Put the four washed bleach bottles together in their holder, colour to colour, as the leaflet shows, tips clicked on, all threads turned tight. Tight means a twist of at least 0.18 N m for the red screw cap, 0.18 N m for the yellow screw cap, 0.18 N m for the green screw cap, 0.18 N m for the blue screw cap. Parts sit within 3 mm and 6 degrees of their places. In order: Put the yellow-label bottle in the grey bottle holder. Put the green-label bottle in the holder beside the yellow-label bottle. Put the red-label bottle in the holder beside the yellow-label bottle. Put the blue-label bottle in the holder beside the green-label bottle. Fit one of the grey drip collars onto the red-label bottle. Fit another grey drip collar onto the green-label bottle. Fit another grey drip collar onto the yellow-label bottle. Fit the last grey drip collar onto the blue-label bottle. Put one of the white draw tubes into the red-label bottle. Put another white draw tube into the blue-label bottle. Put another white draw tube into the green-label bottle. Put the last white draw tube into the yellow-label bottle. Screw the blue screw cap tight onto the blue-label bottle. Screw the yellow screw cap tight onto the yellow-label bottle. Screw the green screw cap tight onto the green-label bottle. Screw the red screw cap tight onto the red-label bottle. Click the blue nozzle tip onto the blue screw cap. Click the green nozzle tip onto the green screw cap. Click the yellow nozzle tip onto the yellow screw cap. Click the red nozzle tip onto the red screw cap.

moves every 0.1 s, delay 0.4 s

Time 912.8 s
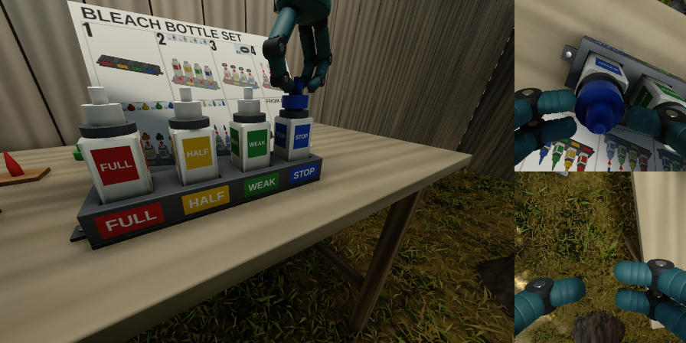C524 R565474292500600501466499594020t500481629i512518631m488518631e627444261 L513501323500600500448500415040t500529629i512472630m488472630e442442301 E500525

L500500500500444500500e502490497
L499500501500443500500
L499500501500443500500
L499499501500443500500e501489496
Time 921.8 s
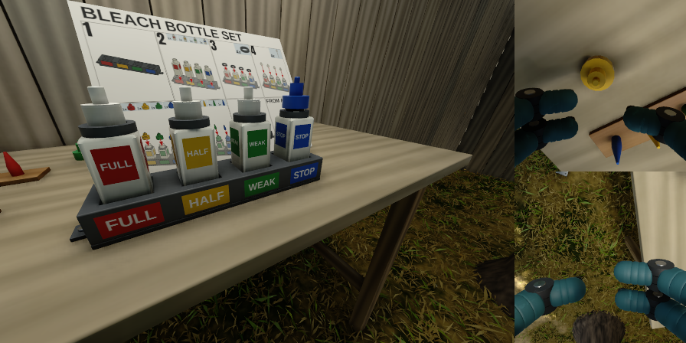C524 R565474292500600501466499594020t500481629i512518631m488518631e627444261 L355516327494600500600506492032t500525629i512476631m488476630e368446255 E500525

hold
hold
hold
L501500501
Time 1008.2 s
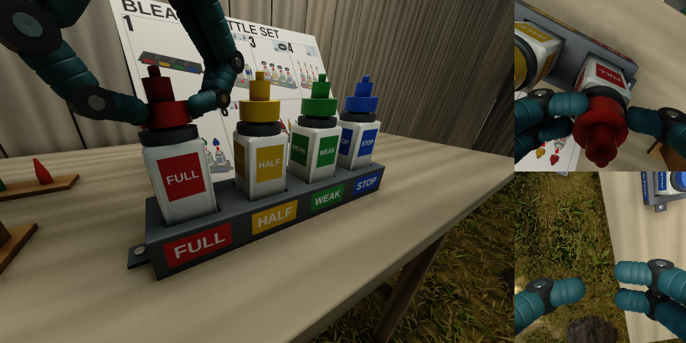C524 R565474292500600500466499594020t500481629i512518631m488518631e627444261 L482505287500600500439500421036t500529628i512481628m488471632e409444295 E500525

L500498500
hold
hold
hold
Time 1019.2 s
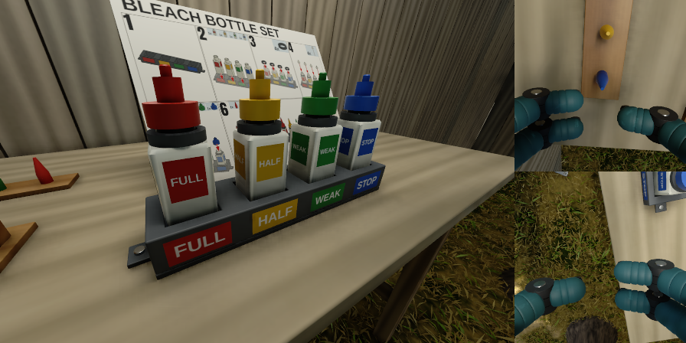C524 R565474292500600500466499594020t500481629i512518631m488518631e627444261 L380515295500600500550500413024t500521629i512480631m488480631e363441225 E500525

L501525498t500497499i500502499m500502499
L500524499t500498501i500503501m500503501
L500521500t500497501i500505501m500504501
L500516501t500497501m500504501
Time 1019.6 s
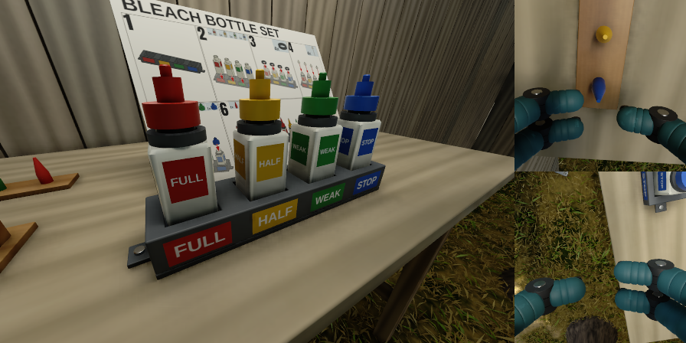C524 R565474292500600500466499594020t500481629i512518631m488518631e627444261 L381523295500600499551499414021t500519629i512481630m488481630e363442227 E500525

L500509500t500496500i500506500m500505500
L500503500500500501500t500496500i500506500m500506500
Li500506500m500506500
L500499500t500497500i500506500m500505500
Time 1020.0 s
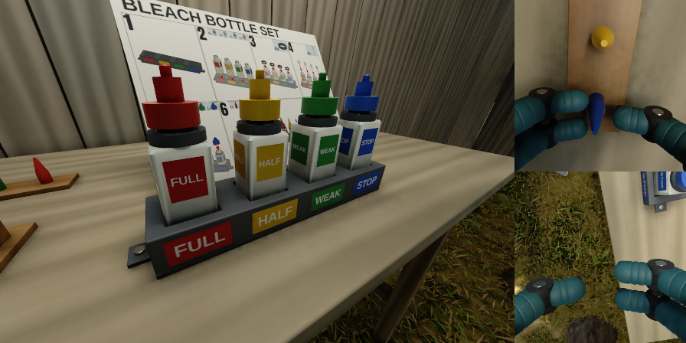C524 R565474292500600500466499594020t500481629i512518631m488518631e627444261 L381532295500600499551499414014t500516630i512485631m488485631e363443230 E500525

Lt500501499i500501499m500501499
Lt500498498i500502498m500502498
Lt500495496i500504496m500504497
Lt500492496i500506496m500505497
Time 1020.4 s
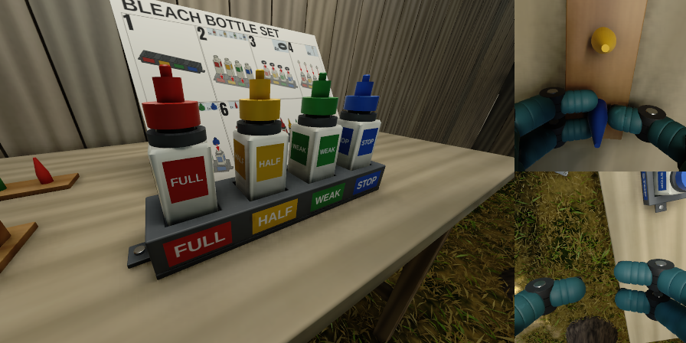C524 R565474292500600501466499594020t500481629i512518631m488518631e627444261 L381533295499600499551500414006t500513630i512491632m488490631e363443231 E500525

L500499500
R502503500 L500494500m500506497
R504506500 L501486500t500494497i500505498
R507509500 L508474498
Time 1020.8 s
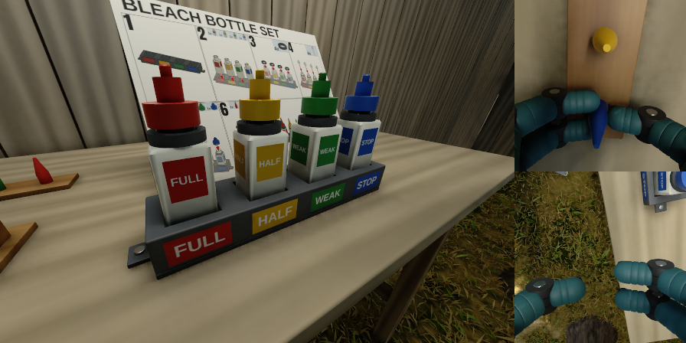C524 R565474292500600500466499594020t500481629i512518631m488518631e627444261 L381533295499600499551500414003t500512628i512492630m488491630e363443231 E500525

R508512500 L518466497
R511515500 L531466495
R513518500 L542471495500500499500
R515519500 L548477495
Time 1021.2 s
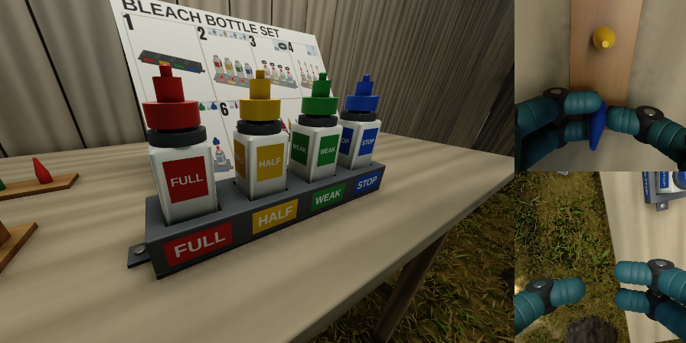C524 R567476292500600500466500594020t500481629i512518631m488518631e628444259 L383527294499600500551500414003t500512628i512493630m488491630e363442228 E500525

R515519500 L550481497
R514519501 L552483499
R513517501 L553485501
R512514500 L553486503e510501544
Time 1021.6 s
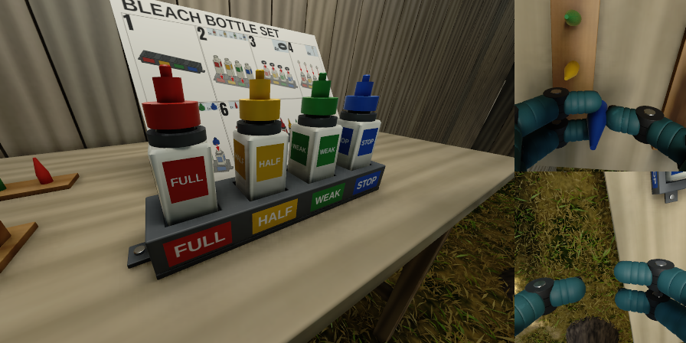C524 R572483292500600500466500594020t500481629i512518631m488518631e632445251 L399514292500600500551500414003t500512629i512493630m488491630e363441229 E500525

R509511500 L553487504e514498547
R507509500 L553487505e519496549
R505506500 L553489506
R502503500 L553488507
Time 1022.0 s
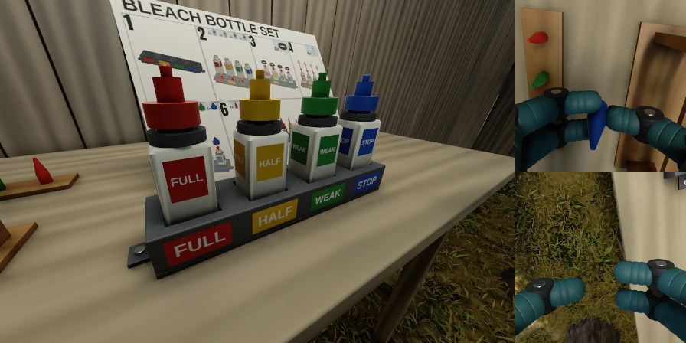C524 R578491292500600500466500594020t500481629i512518631m488518631e634443243 L421507292499600500551500414003t500512629i512493630m488491630e366442244 E500525

L552489508
L552489508
L553489509e543492541
L552490510499499500500
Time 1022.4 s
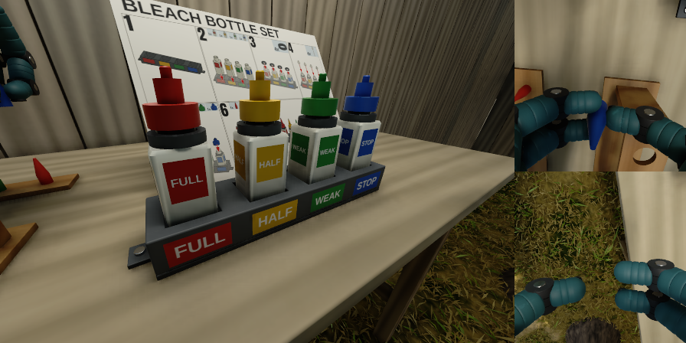C524 R580494292500600500466500594020t500481629i512518631m488518631e634443241 L444502295499600500551501414003t500512629i512493630m488491630e376441266 E500525

L552490511
L552491511
L552492511e548494523
L552492511e549492518
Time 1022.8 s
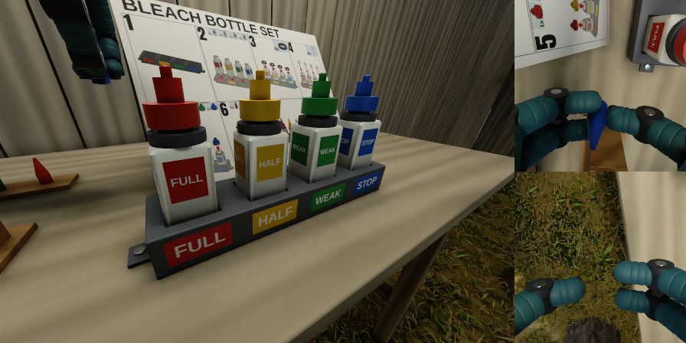C524 R580494292500600500466500594020t500481629i512518631m488518631e634443241 L467497299499600500551500414003t500512629i512493630m488491630e395438285 E500525

L552493512
L551495512
L551495512
L552495512
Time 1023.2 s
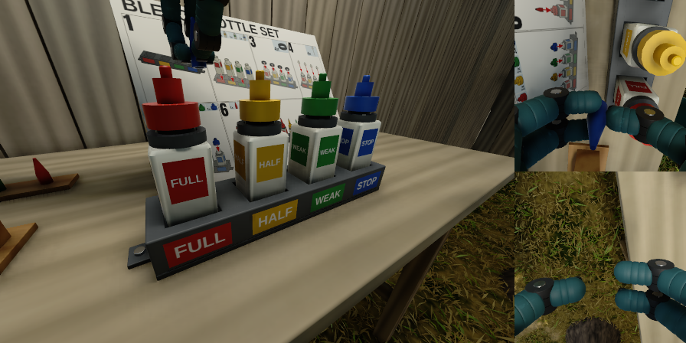C524 R580494292500600500466500594020t500481629i512518631m488518631e634443241 L490493304499600499551500414003t500512629i512493630m488491630e417436296 E500525

L551496512
L550497512
L547499511
L533504508
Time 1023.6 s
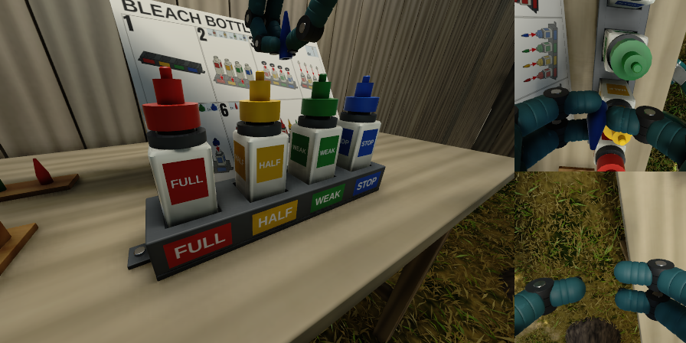C524 R580494292500600500466500594020t500481629i512518631m488518631e634443241 L512491310499600499551500414003t500512629i512493630m488491630e440436300 E500525

L519508505
L507506503
L501502501501500499500
hold
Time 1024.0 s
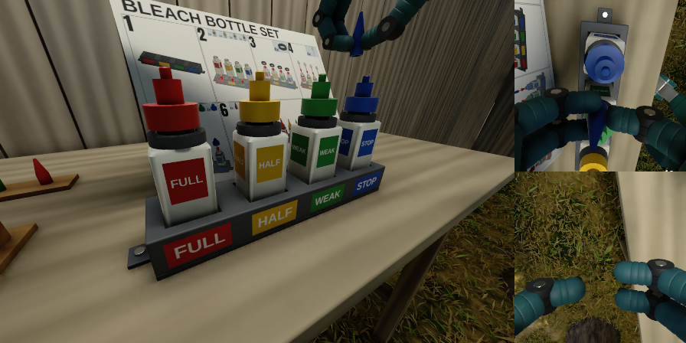C524 R580494292500600500466500594020t500481629i512518631m488518631e634443241 L531491314499600499551500414003t500512629i512493630m488491630e460438298 E500525

Li500505498m500507496
hold
L500500500
L501501500501500501500
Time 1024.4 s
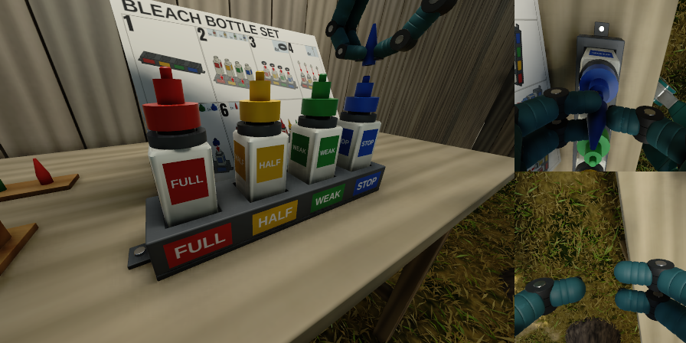C524 R580494292500600500466500594020t500481629i512518631m488518631e634443241 L533492315500600500551500414003t500512629i512493630m488491630e461439298 E500525

L501504500503500503500
L501506500504500503500
L501507500503500502500
L501507500502500502500
L500508500
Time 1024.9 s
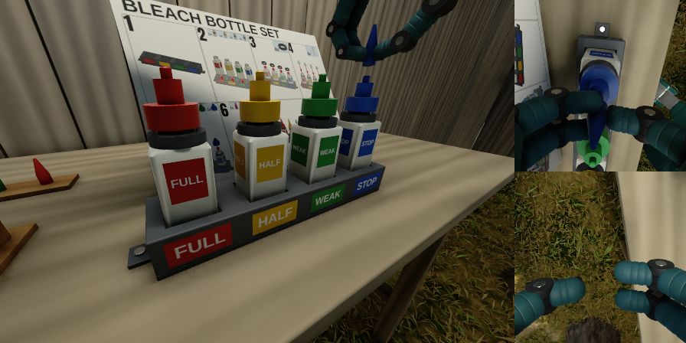C524 R580494292500600500466500594020t500481629i512518631m488518631e634443241 L533493315498600502551503414003t500512629i512493630m488492630e462439298 E500525

L500506500
hold
hold
L500507500t500493497e501500500
